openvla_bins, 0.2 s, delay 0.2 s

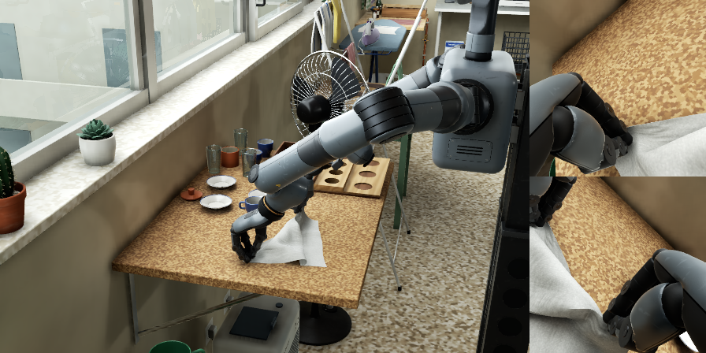R 84 82 1690, -1 93 37, -99 -4 10, 0, tips 15 41 121, 23 47 124, 6 50 125, -13 48 121. L -34 186 1565, 4 91 41, 96 8 -27, 0, tips 15 -44 122, 24 -49 124, 6 -49 124, -13 -47 121. Base. Camera 794, 0 -92 -39

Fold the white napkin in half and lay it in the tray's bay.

128 128 128 128 128 128 0 128 128 128 128 128 128 128 128 128 128 128 128 127 128 128 128 128 128 0 128 128 128 128 128 128 128 128 128 128 128 128 128 128 128
